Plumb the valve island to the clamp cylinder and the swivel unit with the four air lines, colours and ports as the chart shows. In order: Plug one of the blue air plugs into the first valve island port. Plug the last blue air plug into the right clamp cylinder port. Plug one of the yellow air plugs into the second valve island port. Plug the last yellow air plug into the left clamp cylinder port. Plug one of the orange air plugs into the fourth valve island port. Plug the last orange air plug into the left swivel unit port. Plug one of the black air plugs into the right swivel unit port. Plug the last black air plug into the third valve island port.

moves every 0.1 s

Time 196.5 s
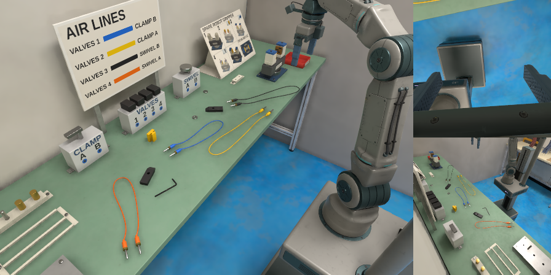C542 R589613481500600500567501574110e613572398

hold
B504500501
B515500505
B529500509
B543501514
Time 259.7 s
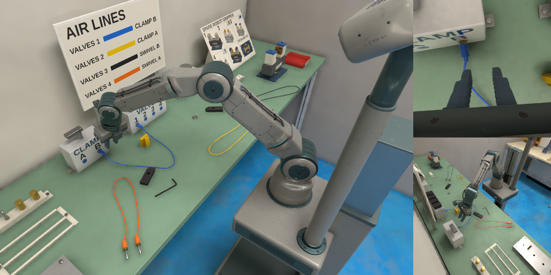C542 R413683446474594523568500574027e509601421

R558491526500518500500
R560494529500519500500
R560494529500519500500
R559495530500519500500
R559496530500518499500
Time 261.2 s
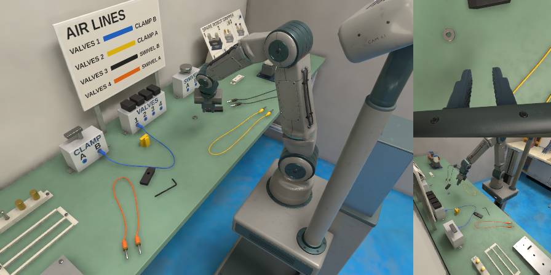C542 R509679494503593536600501491027e555573420

R558501528500515499500
R559502526500515499500
R560503523501515499500
R561503522501516500500
R561503520500517500500
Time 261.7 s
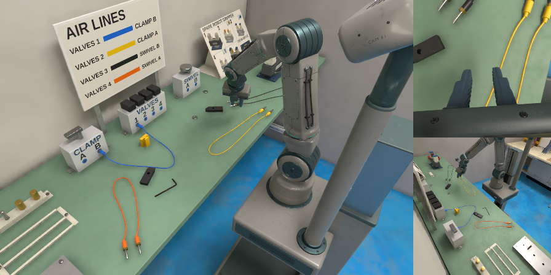C542 R541680507513593534593501462027e562572422

R562504518500517499500
R562505517501517499500
R557505514501516499500
R549505511500513500500
R537504507500510500500
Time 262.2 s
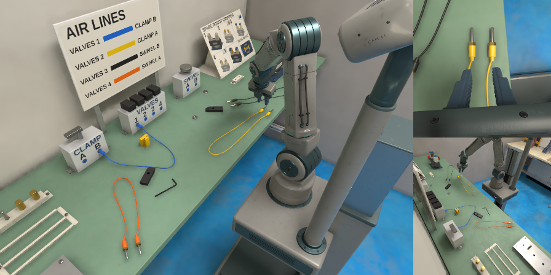C542 R571683514523593529578500438027e564573428

R524502504500507499500
R512501502500504499500
R504501501
hold
hold
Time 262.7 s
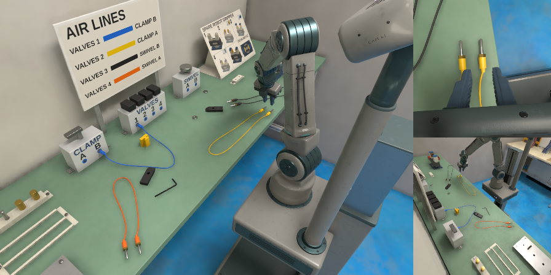C542 R576683515525593528575500434027e564574430

R501507501
R502515502
R503525504500501500500
R504532505
R504532505
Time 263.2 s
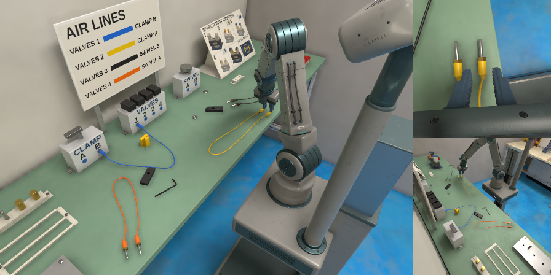C542 R578695517525593527574500433027e559577438

R504526504
R503519502
R502513501
hold
R500501500
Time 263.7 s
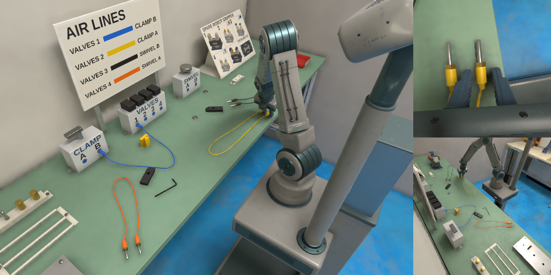C542 R579703518525593527574500433027e555581445

hold
R500500500500501500473
hold
hold
hold
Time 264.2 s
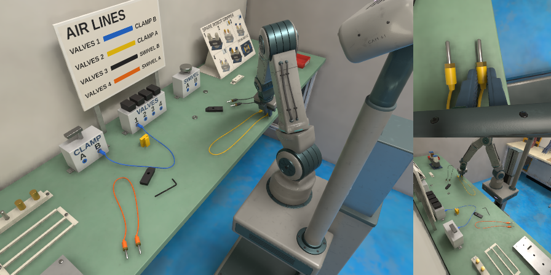C542 R579703518525593527574500432012e555581445

R500495499
R500487497
R504480491
R512477483
R516481481
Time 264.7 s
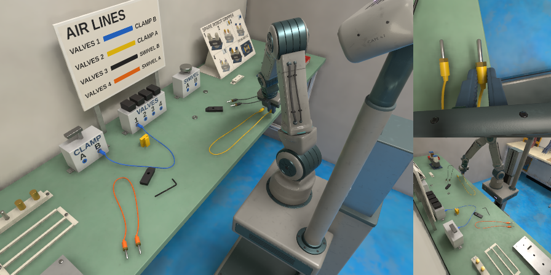C542 R582694513525593528574500433012e560577437

R513488485
R507495492500500500500
R503498497
hold
hold
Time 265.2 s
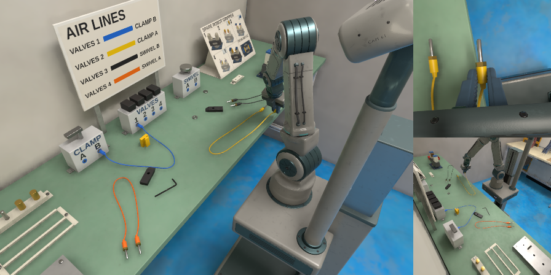C542 R585692510525593528574500433012e564574432

hold
hold
hold
hold
hold
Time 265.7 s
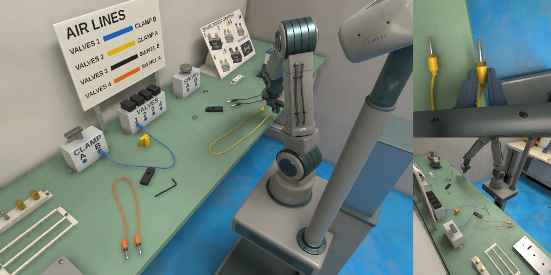C542 R585692510525593528574500433012e564574432

hold
hold
hold
hold
hold
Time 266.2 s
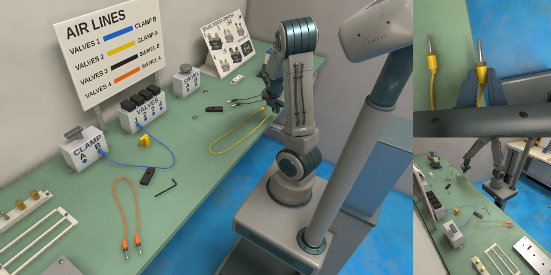C542 R585692510525593528574500433012e564574432

hold
hold
hold
hold
hold
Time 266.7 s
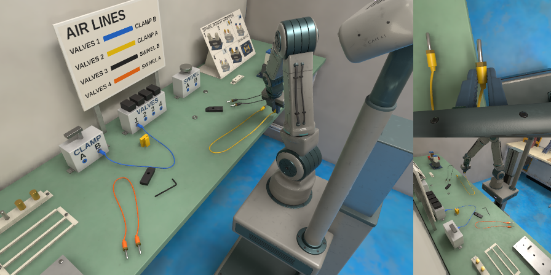C542 R585692510525593528574500433012e564574432

hold
hold
R490498500500496500500
R478495501500491500500
R461491501500485500500
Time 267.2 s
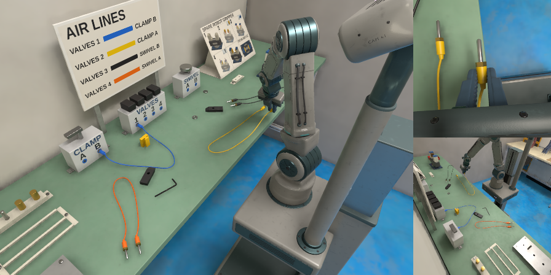C542 R578691510523593530580500440012e564574431

R447489500500479500500
R438489498500476500500
R435490496499476500500
R434491493499476501500
R435493490499476501500
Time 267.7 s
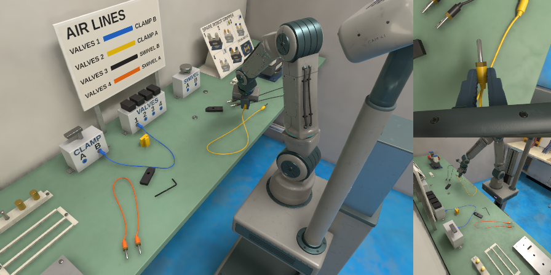C542 R544685508508593536598500480012e563572425

R436494488500477501500
R436496486500478500500
R437498483500479500500
R437499480499479500500
R437499480499479501500
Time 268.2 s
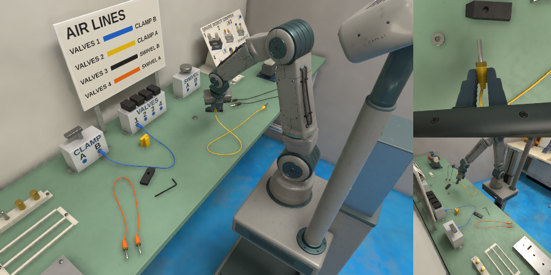C542 R510684499493593535598500520012e557573424

R438500479500479501500
R438501480500479500500
R437502480500478500500
R437503481500477500500e480511514
R438504483499476500500e479513517
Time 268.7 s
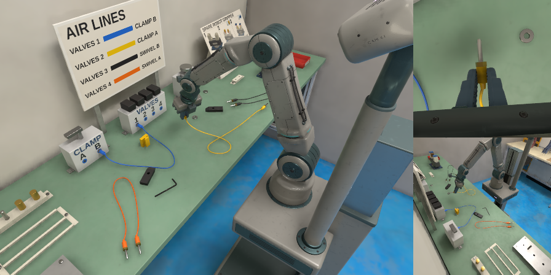C542 R475685488480594529581499558012e546578427

R439506487499476501500e475516519
R442511490500478501500e473519520
R453517498500484500500
R466521506500491500500
R479519508500496501500
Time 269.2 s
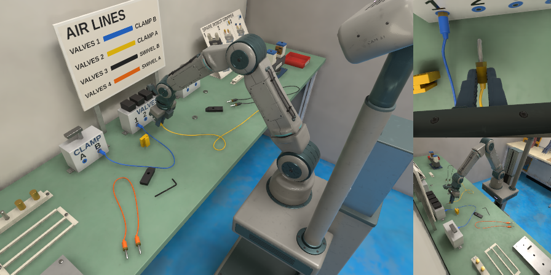C542 R450693486473594521560500580012e532588438

R489513506
hold
R500501502
hold
hold
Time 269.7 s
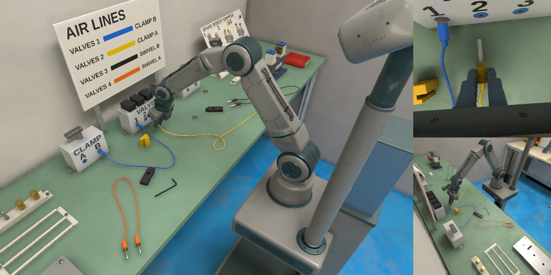C542 R448695488472594521560500580012e529591440

R496501505
R492502509
R489502512
R488501512
R488501511
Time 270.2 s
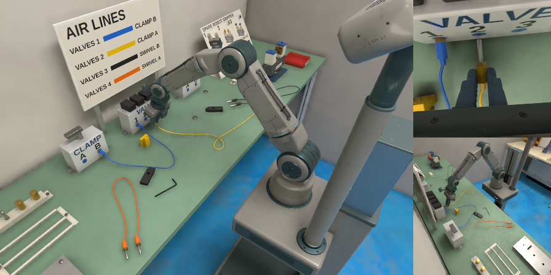C542 R443696493472594521560500580012e526594443

R489500509
R490500508
R489499509
R489499509
R488499509
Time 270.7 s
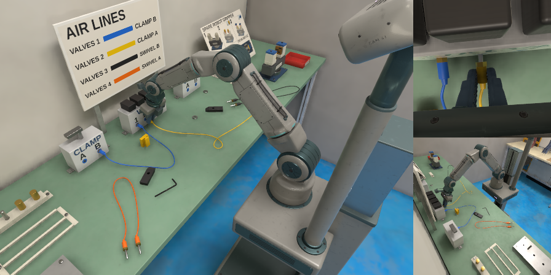C542 R439696496473594520560500580012e522599446

R488499510
R488499509
R491499507
R493499506
R495499504
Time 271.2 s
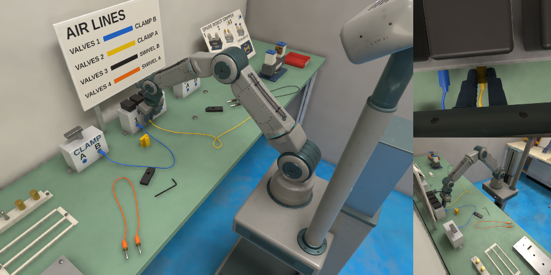C542 R437696498473594520560500580012e521602447

R498499502
R500499500
R502499499
hold
hold
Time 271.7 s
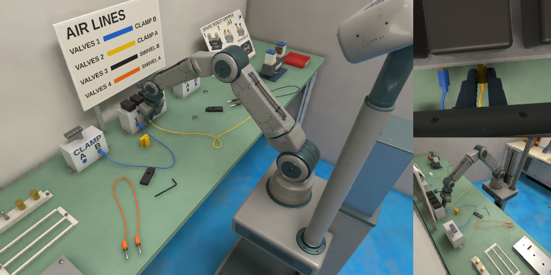C542 R437696498472594521560501580012e522600447

R502498499500500500514
hold
hold
hold
R501500500
R503494498
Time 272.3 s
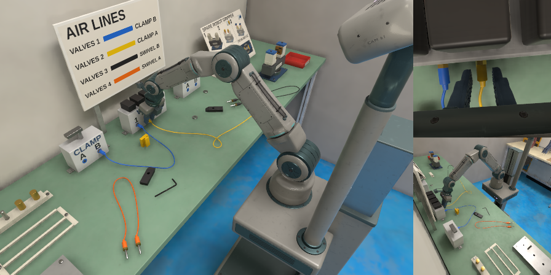C542 R437696497472594521560501580026e522600447

R507487495
R514476490500499500500
R521468487500497499503
R529470486500491498500
R533479486499485498495
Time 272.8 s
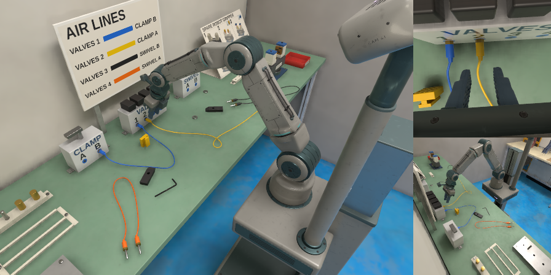C542 R446683492471594519555499584029e532590442

R526493493498483498500
R515503500498485498500
R505508504499489498500
R502506503500493499500
hold
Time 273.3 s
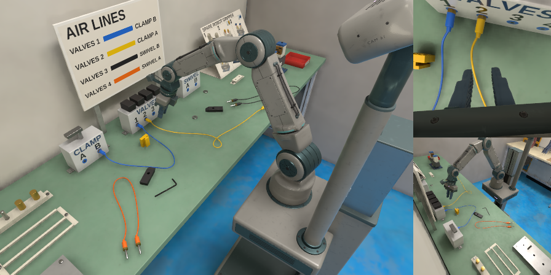C542 R454683491470595511533500594024e540587445

R501501500
R500501500
hold
R499501500
R498507498500499500500
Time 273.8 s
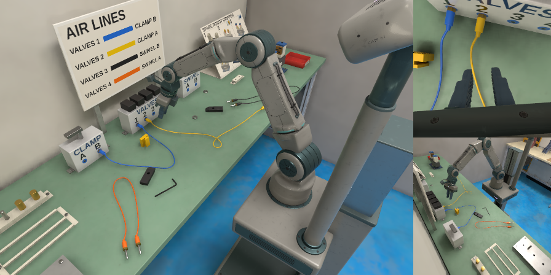C542 R454684491470595510533500594024e540587446

R496515495500498500500
R493525492500497500500
R492531490500497500500
R493532493500498500500
R495527497500498500500
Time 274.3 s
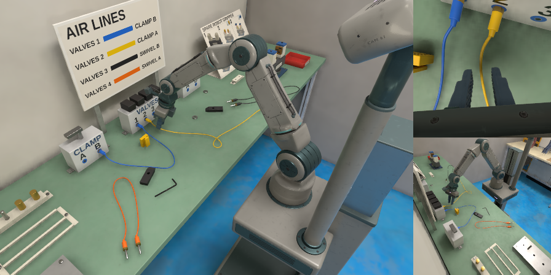C542 R451697487470595509529500596024e534592449

R497519500500499500500
R498513501
R499506500
R500502500
hold
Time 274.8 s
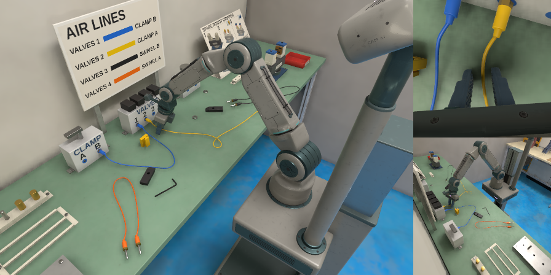C542 R450703487470595509528500596024e531595450

R500500500500500500476
R500500500
hold
hold
R501498500
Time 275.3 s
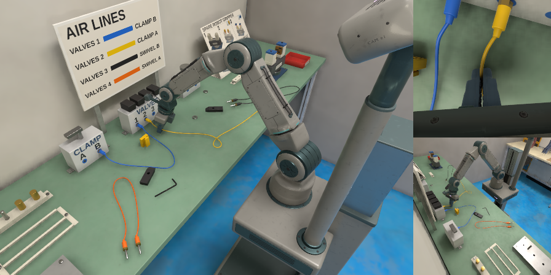C542 R450703487470595509528500596002e531595450

R501493500
R502488502
R508488507
R515493513
R519497516
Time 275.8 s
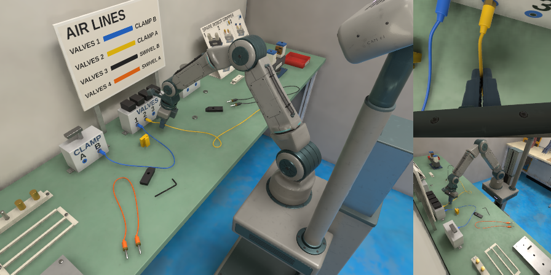C542 R453699491470595509528500596002e535593451

R521499516
R525499516
R529499518
R534499520
R537499523500502498500
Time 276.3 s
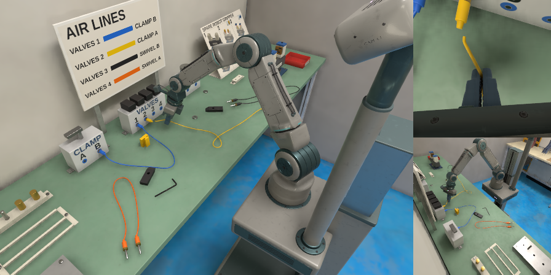C542 R458699497467594508525500597002e540592455

R542499527
R504497500500500501500 B500500500
R501497496
R514497505
R514498506
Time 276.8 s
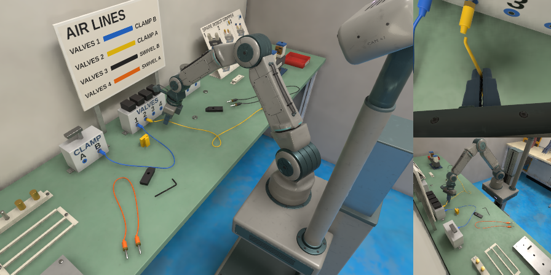C542 R456698497465593507523501597002e540593455

R515499507500502498500
R514498506
R512498505
R512499505
R511498504
